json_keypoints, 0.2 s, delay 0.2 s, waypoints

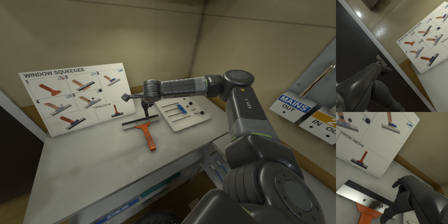R 550 -277 876, 1 -1 -100, 95 -33 1, 58, tips 15 -4 124, 15 93 126, 6 44 74, -10 40 66, -21 39 59. L 529 272 960, 53 -5 -85, -85 7 -53, 96, tips 15 12 123, 21 -106 124, 4 -106 125, -13 -107 122, -28 -104 102. Base. Head -39 36. Camera 123 -54 1304, 55 -50 -67, -62 -78 8
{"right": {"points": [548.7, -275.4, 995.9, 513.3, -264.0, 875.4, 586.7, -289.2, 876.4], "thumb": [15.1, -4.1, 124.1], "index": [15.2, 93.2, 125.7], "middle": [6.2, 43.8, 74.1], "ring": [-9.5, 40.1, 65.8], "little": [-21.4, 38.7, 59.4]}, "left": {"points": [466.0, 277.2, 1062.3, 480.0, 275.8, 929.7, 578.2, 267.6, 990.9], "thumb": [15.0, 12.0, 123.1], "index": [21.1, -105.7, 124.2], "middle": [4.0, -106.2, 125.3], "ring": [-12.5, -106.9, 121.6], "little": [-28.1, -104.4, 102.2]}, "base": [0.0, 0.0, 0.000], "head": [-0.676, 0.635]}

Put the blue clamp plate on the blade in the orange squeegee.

{"right": {"points": [535.6, -335.8, 987.8, 512.6, -320.1, 867.5, 560.4, -353.6, 868.2], "thumb": [15.3, 8.5, 124.2], "index": [15.2, 74.8, 125.5], "middle": [6.2, 43.8, 74.0], "ring": [-9.6, 40.2, 65.4], "little": [-20.7, 39.6, 59.3]}, "left": {"points": [464.8, 277.9, 1061.4, 479.7, 275.2, 928.9, 577.5, 267.5, 990.9], "thumb": [15.0, 11.9, 123.1], "index": [21.1, -105.6, 124.2]}, "base": [0.2, 0.2, 0.000]}
